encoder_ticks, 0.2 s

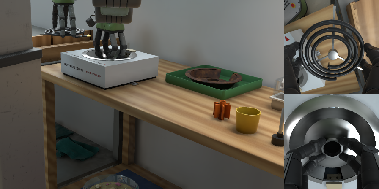R joints -36 27 31 47 131 132 93, 518 126 65, 0 0 -100, 27 96 0, 24, tips 19 -18 146, 18 21 146, -18 23 146, -18 -20 146. L joints 17 -1 79 31 125 141 -19, 533 335 131, 0 0 -100, 61 79 0, 124, tips 19 70 147, 18 -70 146, -18 -71 147, -18 69 147. Torso joints 678. Base. Camera -589 -649 384, 82 48 -31, 51 -86 4
1634,2354,2399,2584,3543,3554,3110,24,19,-18,146,18,21,146,-18,23,146,-18,-20,146,2239,2042,2945,2402,3476,3648,1837,124,19,70,147,18,-70,146,-18,-71,147,-18,69,147,678,0,0,2048

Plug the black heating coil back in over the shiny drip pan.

1634,2356,2395,2583,3548,3549,3113,9,18,-14,144,18,14,144,-18,16,144,-18,-14,144,2239,2044,2945,2401,3475,3649,1836,109,18,38,151,20,-19,148,-16,-18,149,-16,15,148,678,0,0,2048
